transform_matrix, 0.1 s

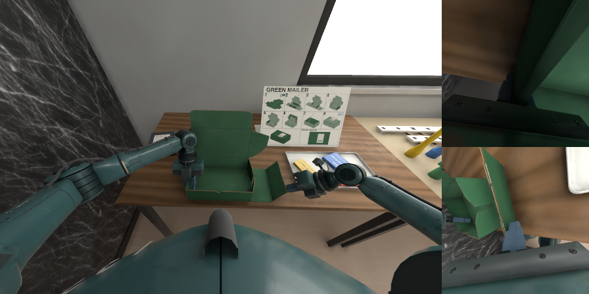R 389 -242 52, 19 61 -77, -3 -78 -62, 0. L 411 122 27, -40 1 -91, -4 -100 1, 13. Base. Head 0 45. Camera 108 -1 563, 71 0 -71, 0 -100 0
right matrix: 0.981 -0.035 0.191 0.389 -0.146 -0.780 0.608 -0.242 0.128 -0.624 -0.771 0.052; gripper: 0.000
left matrix: 0.913 -0.044 -0.405 0.411 -0.044 -0.999 0.007 0.122 -0.405 0.011 -0.914 0.027; gripper: 0.013
base: 0.000 0.000 0.000
head: 0.000 0.787

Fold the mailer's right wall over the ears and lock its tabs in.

right matrix: 0.980 -0.040 0.197 0.391 -0.166 -0.712 0.682 -0.233 0.113 -0.701 -0.704 0.049
left matrix: 0.882 -0.044 -0.468 0.403 -0.042 -0.999 0.014 0.125 -0.468 0.007 -0.883 0.012
head: 0.001 0.786
